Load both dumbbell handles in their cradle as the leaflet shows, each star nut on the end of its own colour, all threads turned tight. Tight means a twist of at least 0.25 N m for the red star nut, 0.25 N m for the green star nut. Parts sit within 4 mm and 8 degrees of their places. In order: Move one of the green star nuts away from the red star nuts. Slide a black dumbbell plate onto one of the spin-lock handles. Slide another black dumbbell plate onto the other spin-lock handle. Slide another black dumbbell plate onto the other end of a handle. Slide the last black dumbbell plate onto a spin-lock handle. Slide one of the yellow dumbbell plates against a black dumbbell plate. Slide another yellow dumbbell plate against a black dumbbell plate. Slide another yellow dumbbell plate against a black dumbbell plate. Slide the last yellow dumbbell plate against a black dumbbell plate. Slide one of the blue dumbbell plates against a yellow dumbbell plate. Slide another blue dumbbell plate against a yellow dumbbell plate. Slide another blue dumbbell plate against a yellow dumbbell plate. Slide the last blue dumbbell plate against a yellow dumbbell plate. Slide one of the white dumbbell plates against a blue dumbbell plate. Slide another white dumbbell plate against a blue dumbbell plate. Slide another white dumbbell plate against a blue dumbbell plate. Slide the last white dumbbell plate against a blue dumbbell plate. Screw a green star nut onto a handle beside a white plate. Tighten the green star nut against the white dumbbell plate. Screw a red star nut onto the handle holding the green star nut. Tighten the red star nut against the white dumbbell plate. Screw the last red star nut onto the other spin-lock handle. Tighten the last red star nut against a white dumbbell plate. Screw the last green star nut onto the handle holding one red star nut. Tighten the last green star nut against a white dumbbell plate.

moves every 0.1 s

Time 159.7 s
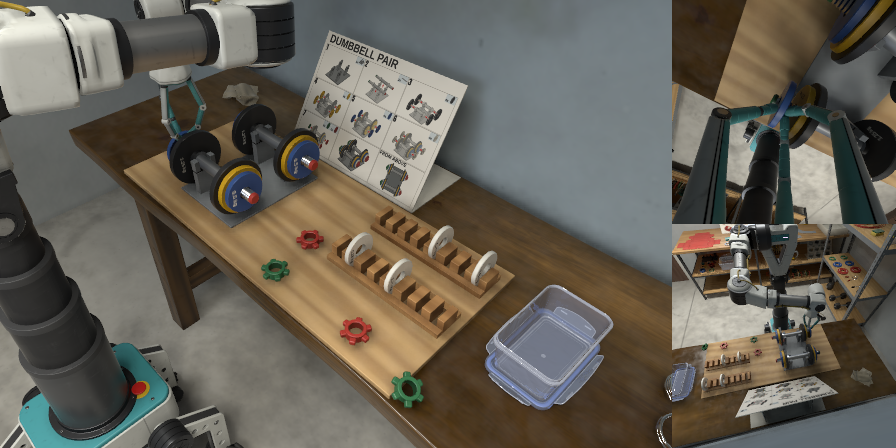C541 R409666515499600501570502429009t500482700i507504698m494504698e468578449

Rt500499500i503502500m498501500
Ri503502500m497502500
Rt500499499i503502500
Ri503503500
Rm498502500
R499498499t500501500i502503501m498503500
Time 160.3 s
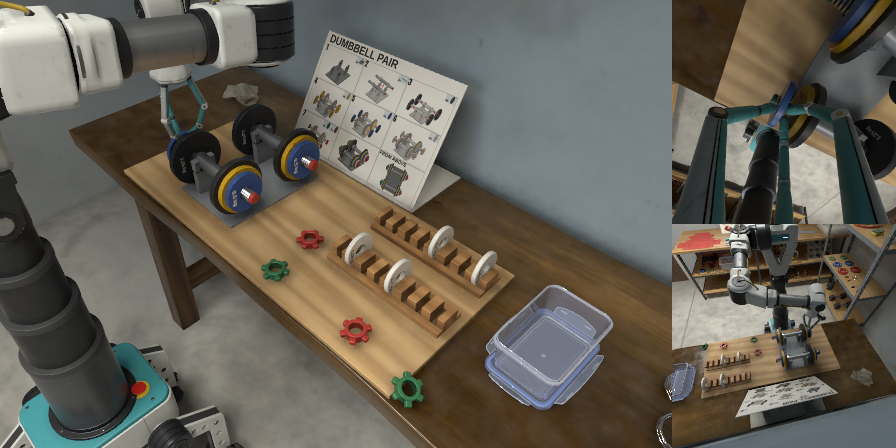C541 R409666515499600501570501429013t500481699i510504697m492505698e468577449

R499492499t500502500i502503501
R499484499t500499500i508507502m492506501
R500477499500500499500t500492500i515511502m484511501
R500474498499499499500t500484500i521514502m477513501
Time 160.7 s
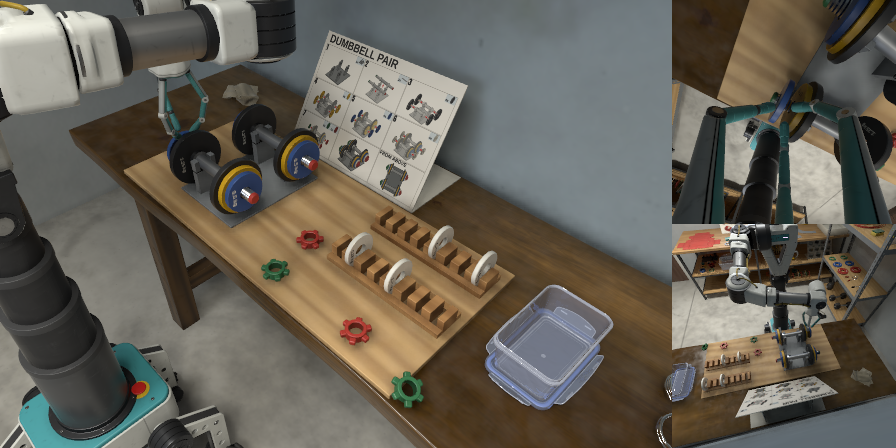C541 R409661515499600501570501429036t500475699i521512699m479513699e468575449

R503479496t500483501i524516501m481511501
R505486493499499499500t500484500i520512499m484508500
R508493491t500485500i512506499m489506500
R508497489t500490500i503501500
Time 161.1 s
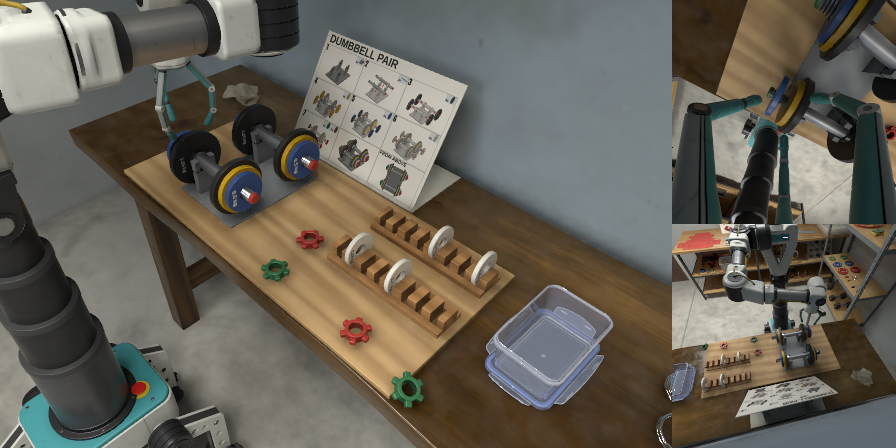C541 R411657513500600500571500429084t500453699i544526699m459524699e470572448

R509500489i499499501
R508504490
R506513493
R503523495i500499500
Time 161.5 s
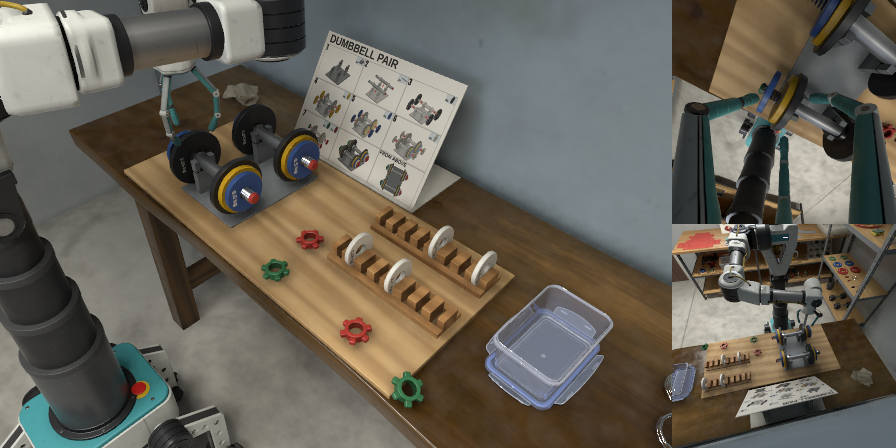C541 R414659510500600500571500429086t500451700i542525700m457525699e472573445

R501530497
R501530497
R504523494
R509514490
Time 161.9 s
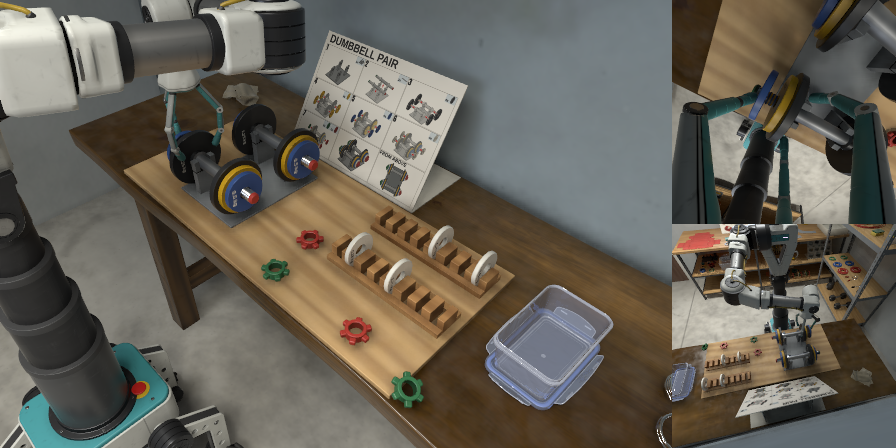C541 R415668509500600500571500429087t500448700i543525700m457525699e472578444

R513506486t500503500
R513502486
R505501493t500504500
R497500501
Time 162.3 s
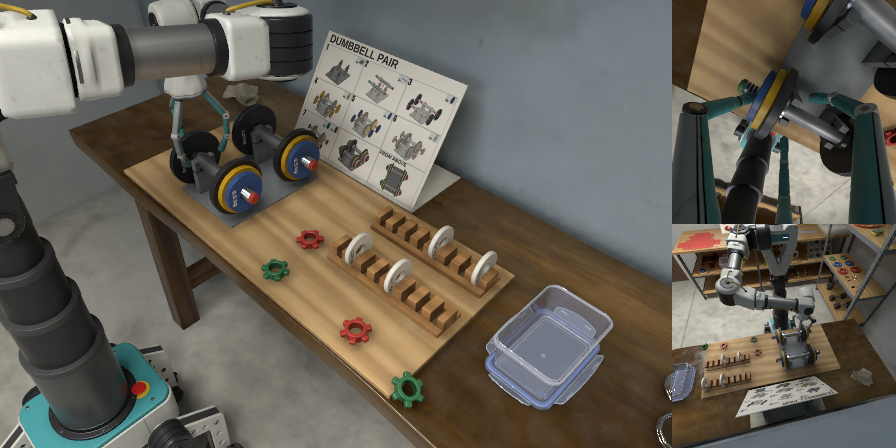C541 R418669506500600500571500429088t500447700i543525700m457525699e475578439

R494500504
R495499504t500506499
hold
hold
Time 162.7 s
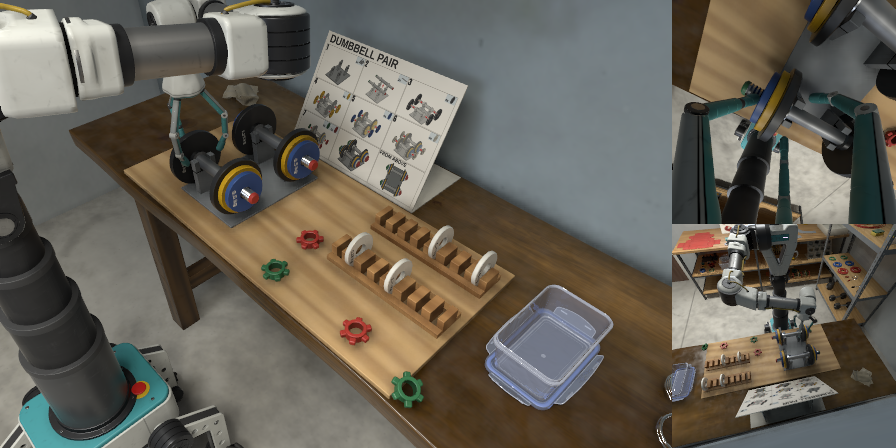C541 R417669507500600500571500429085t500453699i543525700m457525699e474578441

hold
Rt500501500
R499497500
R499488500t500500501e502490500
R499477499t500501501i498499500m502498501e503485499
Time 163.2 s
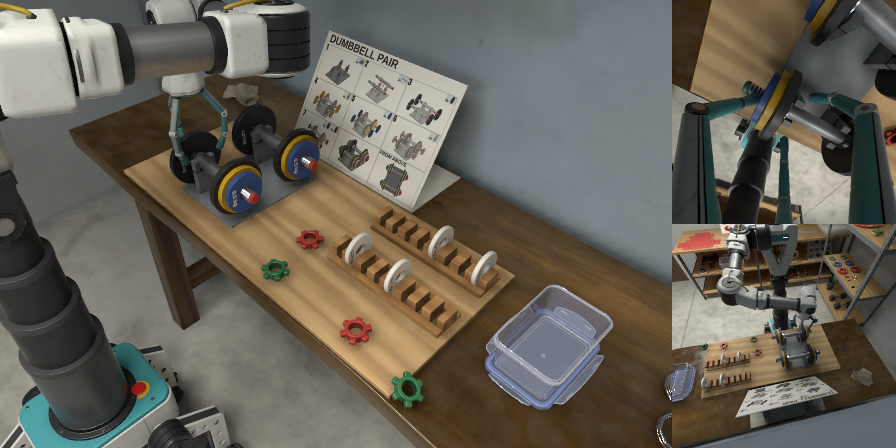C541 R417667507500600500571500429085t500452700i543525700m457525699e474578441

R503463498t500501500i493496500m507495500
R509456495t500501500i490494500m510494500
R524461488t500500499i490494500m511494500
R539471481t500499500i489494500m510494500
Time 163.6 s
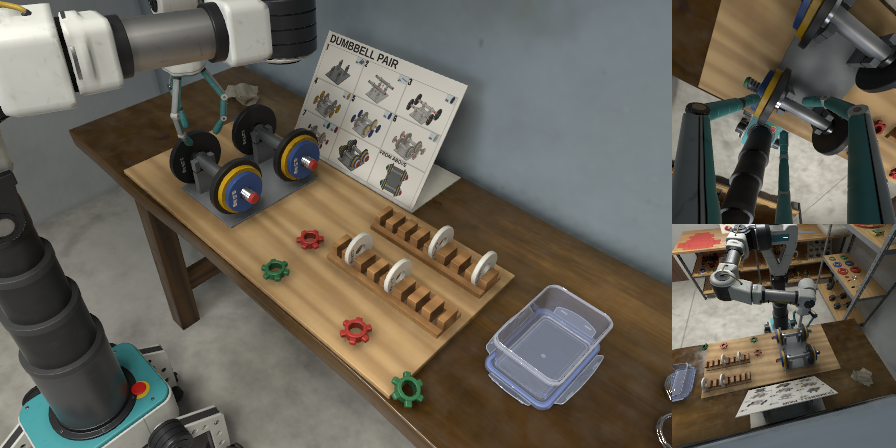C541 R422655505500600500571500429067t500452699i532518700m469518699e477571438

R556484474i489494500m510494500
R568492468i489494500m510494500
R576496465i489494500m510494500
R580498463t500504500i498499499m502499499
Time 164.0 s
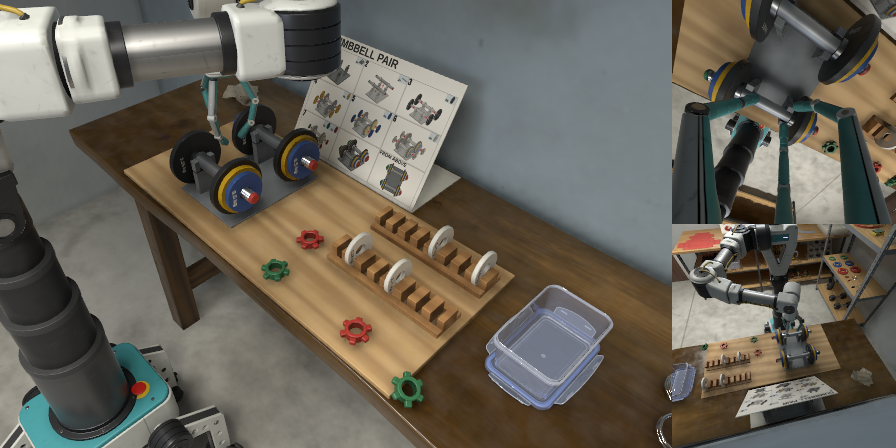C541 R443653496500600500571500429047t500452700i518510700m481510699e485568421

R581498462t500512499i491495497m509495497
R582499462t500504500i497498500m504498500e513496436
R582499461t500505500m502499501e509495440
R582498462t500508501m499501502
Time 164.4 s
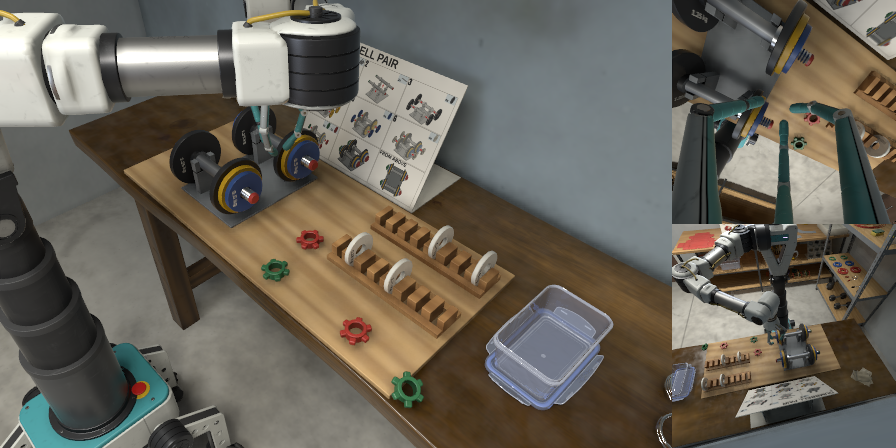C541 R470653484500600500571500429036t500461699i514508699m485508699e490567401

R582498461t500512500
R582499462t500512500
R582499461t500513500
R582499461t500504499i498499499m502499499
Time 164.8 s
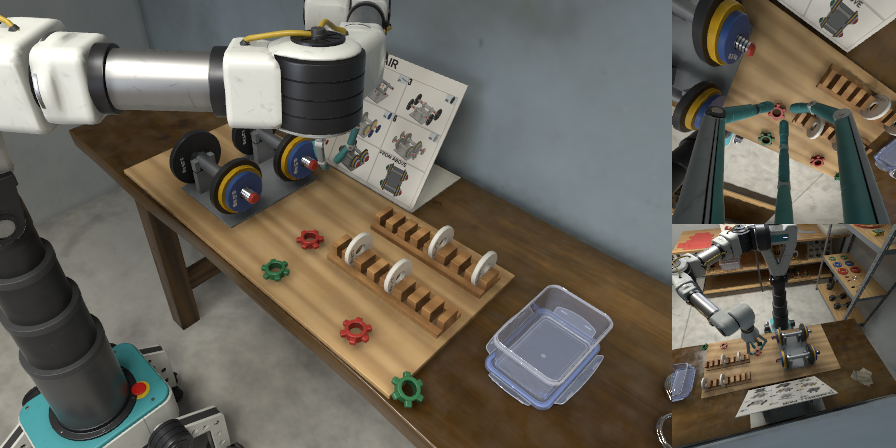C541 R496653472499600500571500429025t500478700i515508699m485509700e491567386

R582499461t500507497i489493496m512493496
R582498462t500503500i501500500m500499500
R582498462t500502501m496502501e498500486
R581499462t500501502e499500494
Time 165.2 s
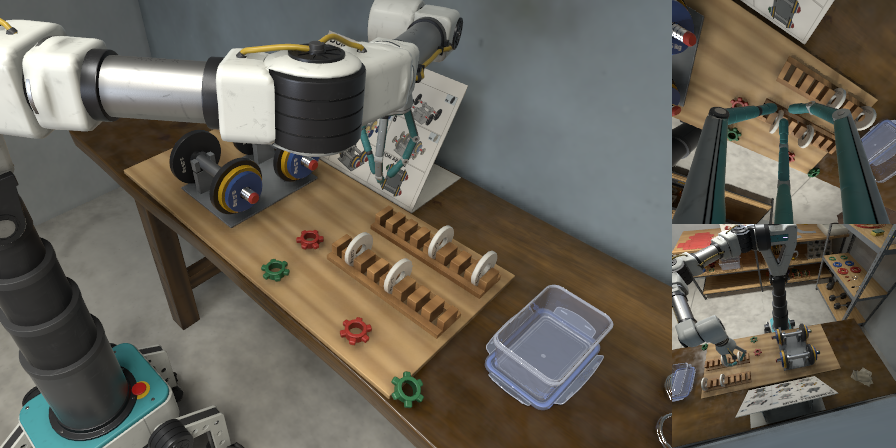C541 R523653461499600500571500429021t500481699i514508699m486508699e491568379

R578505463t500503499i495498499m505498499e500504503
R572512466t500510496i485492494m515492494e500509509
R559527472t500501500i501501500m499501500e500516515
R544539479t500497502i507504503e499521517
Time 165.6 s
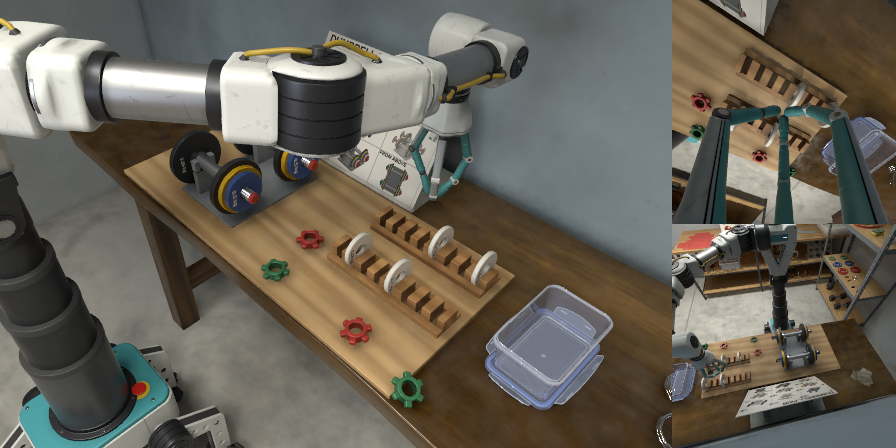C541 R545658451499600500571501429011t500486698i509505697m491505697e491569381

R527543486m491505503
R514539492i503502501
R505526496
hold
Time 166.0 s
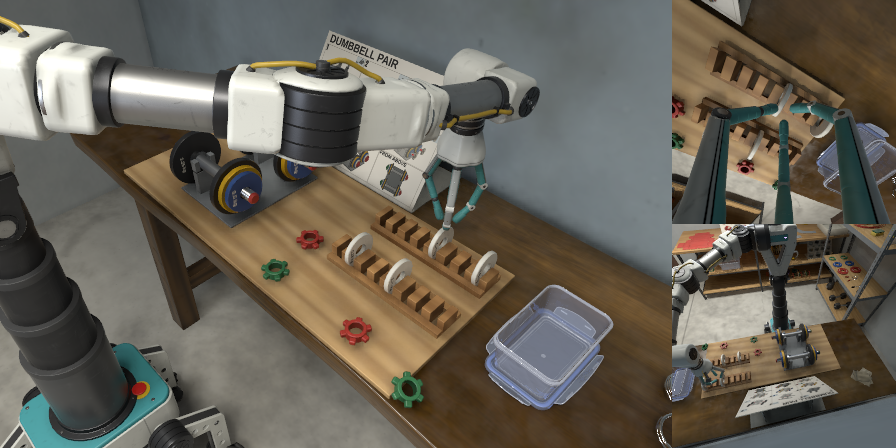C541 R551670448499600499571500429021t500483699i515509699m485508699e491575385

hold
R499500500
hold
hold
R498506500
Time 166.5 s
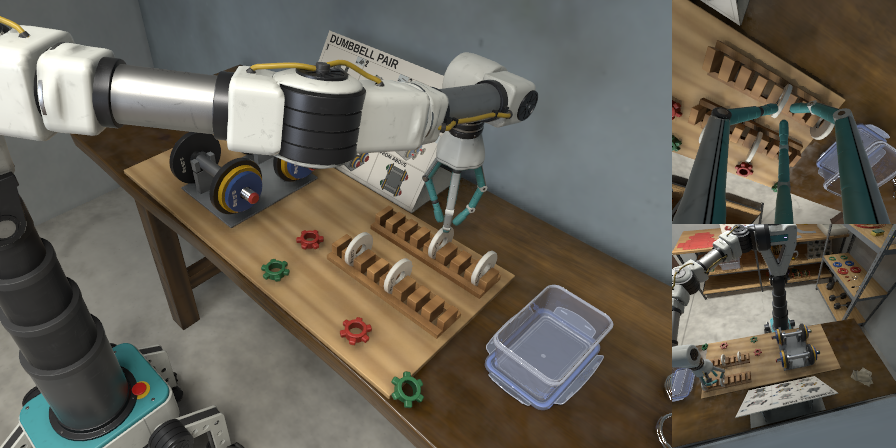C541 R551671448500600500571500429021t500483699i515509699m485508699e490576385

R498513500501500499500t500503500i498499500m502499500
R497520500t500505500i496497500m503498500
R497521500t500505500m504498500
R498515500t500501500i496497500m503498500
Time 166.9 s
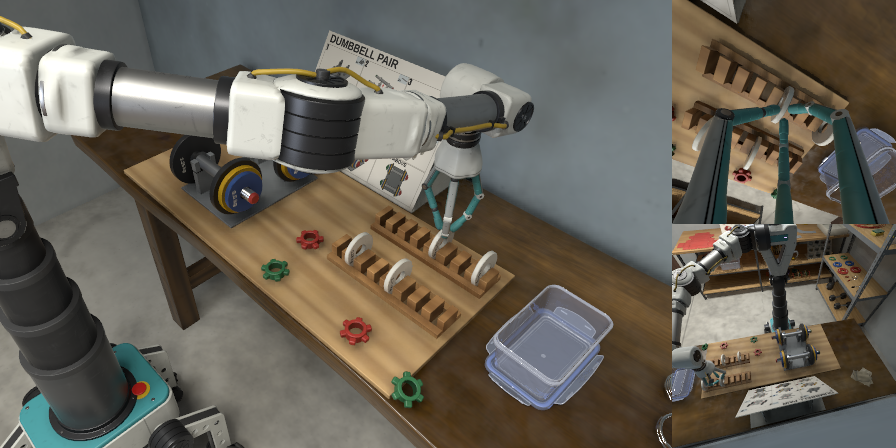C541 R551676448500600500571500429014t500487700i512507700m488507699e490579385

R498508500t500502499i499499499m500499500
Rt500507497i493495497m505496498
Rt500513496i488492495m511493495
Rt500515495i486490494m515490494
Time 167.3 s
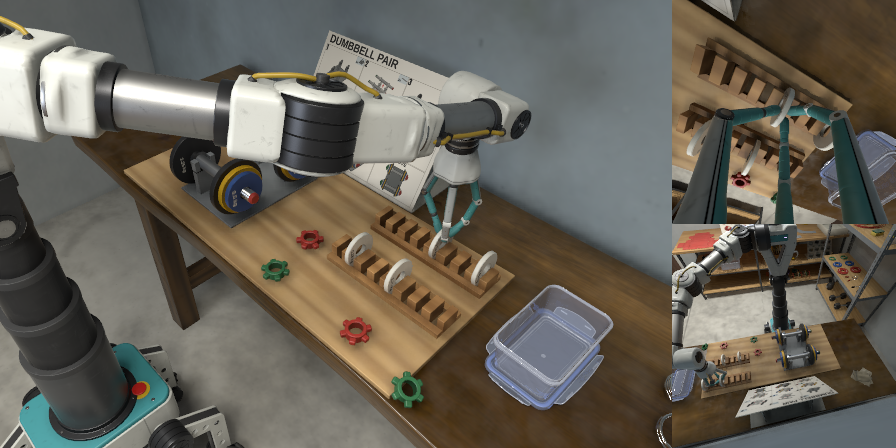C541 R551678448500600500571500429008t500488699i507506698m492506698e490580386

Ri490490495m511490495
Ri492489495m508490496
Rm506490496
Ri492488495m506489496
R498496500
R498491500
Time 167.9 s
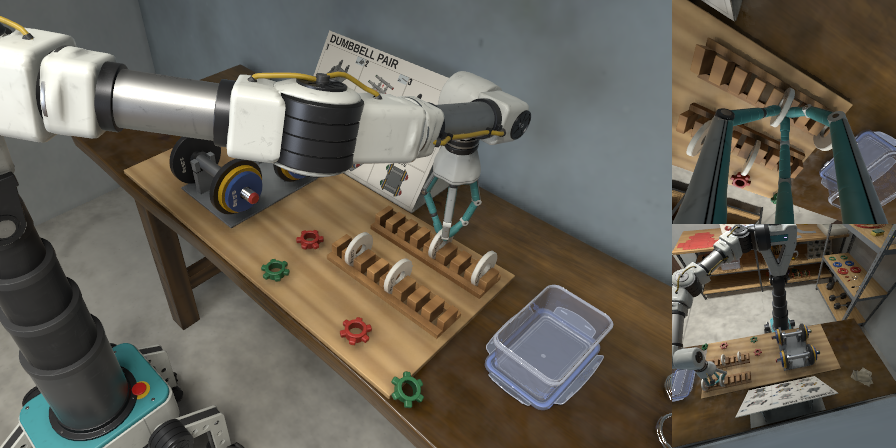C541 R551678448500600500571500429005t500488699i505505698m494505697e490580386

R498479500i493488496m506489496
R498463500
R498446500i494488496m505489496
R498433501
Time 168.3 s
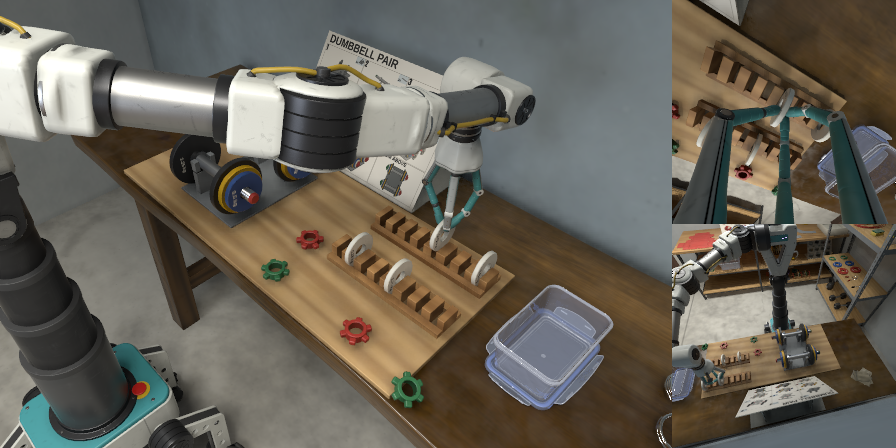C541 R551670448501600501571500429005t500488699i505505698m494505697e490576383

R494425504
R488423509i495488496m504489497
R477430519
R467440529t500515494i496487496
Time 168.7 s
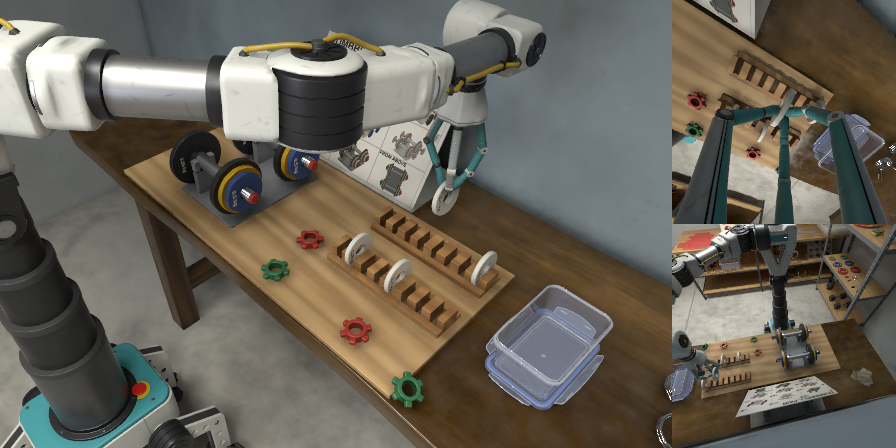C541 R548648451501600501571500430005t500487699i505504698m494504698e491566380

R456457539e501481512
R449471547
R444485551t500515495i488493494m511493495
R442492553
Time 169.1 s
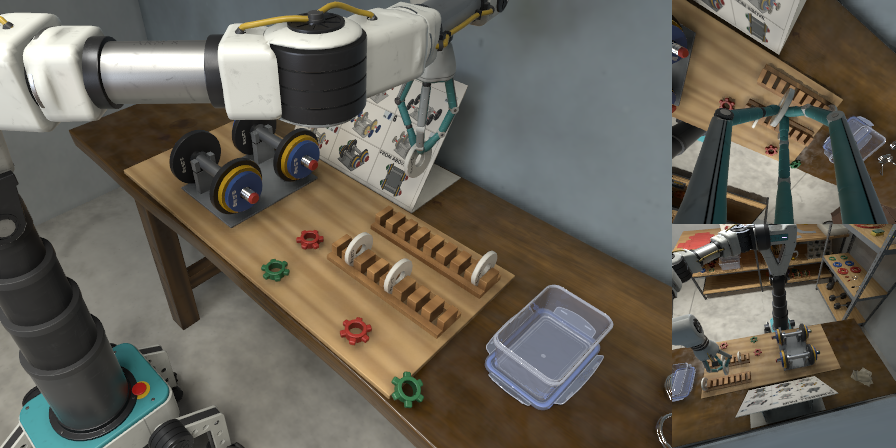C541 R534637464501600501571500430005t500487699i505504698m494504697e491561384

R442497552
R442497553i490490494
R442498553
R442498553
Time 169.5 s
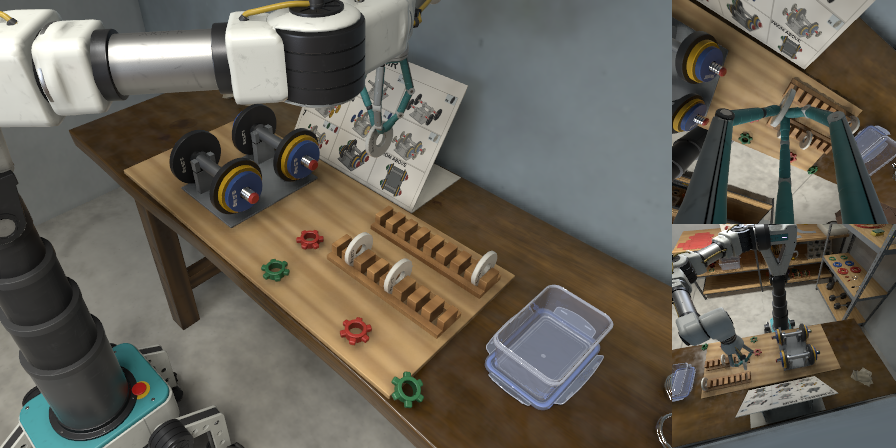C541 R516636480501600500571499429004t500488699i504505697m495505697e491561394

R441498553500499501500e495497541
R442498553
R441498553
R442498553i490490495m510491495
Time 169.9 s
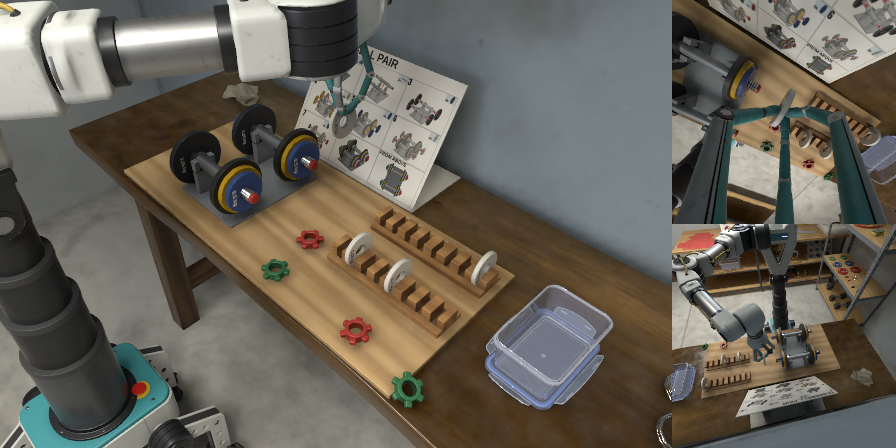C541 R498636497500600500571500430004t500488699i504505697m495505697e489560408

R442498553
R442497553
R442498552
R442498552
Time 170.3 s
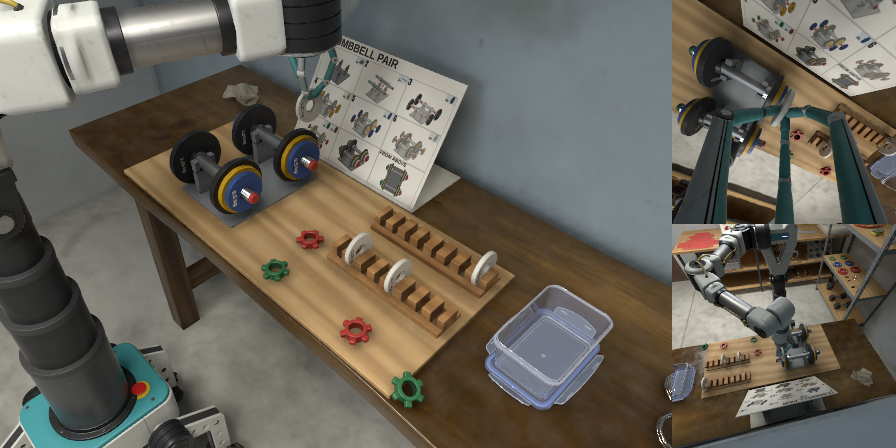C541 R480636513500600500571500430004t500488699i504505697m495505697e484560425

R442498553
R442498553
R442498553i491489495m510490495
R442498553
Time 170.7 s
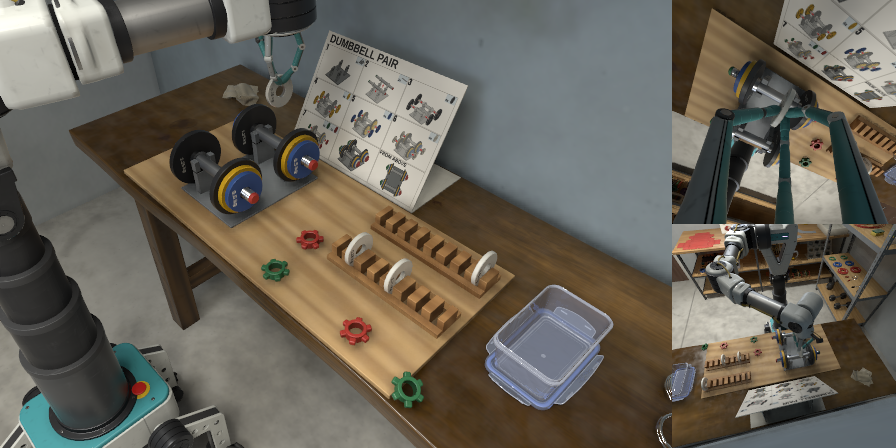C541 R462637530500600500571500430004t500488699i504505697m495505697e474561442

R442498553
R442499553i489492495m510492495
R442505552
R444513550
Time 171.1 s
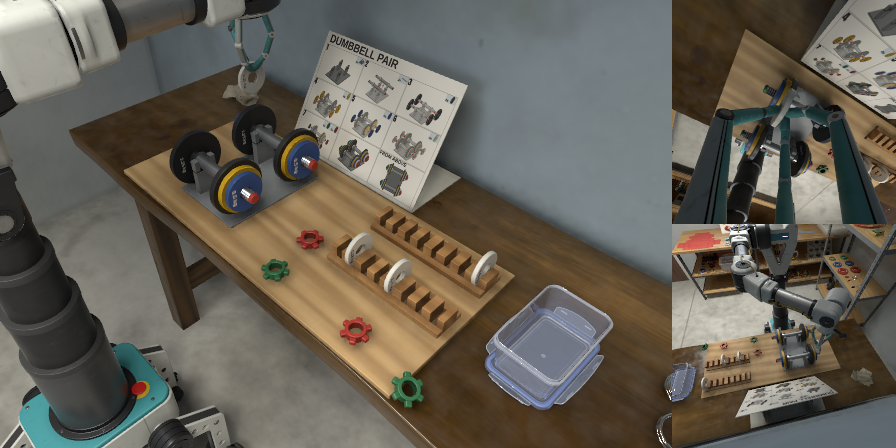C541 R444637547500600499571500430004t500488699i504505697m495505697e460562459

R450528544
R459542537
R471556526
R482564516
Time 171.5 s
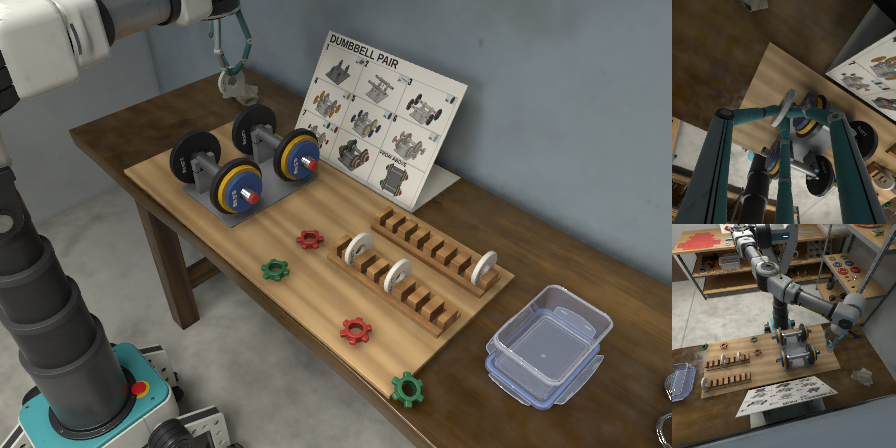C541 R431649559500600499571500430004t500488699i504505698m495505697e443568471

R490559507
R495548502
R498530500
hold
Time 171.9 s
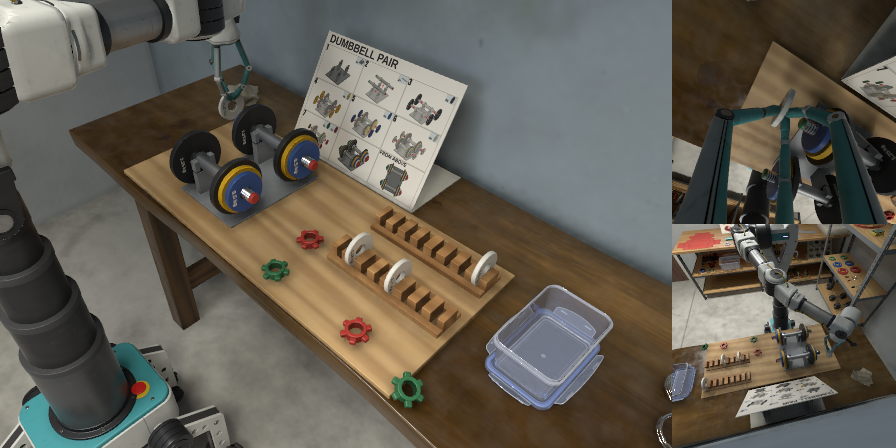C541 R428666561500600500571500430004t500488699i504505698m495505697e437578473

R499504499
hold
Ri490490495
hold
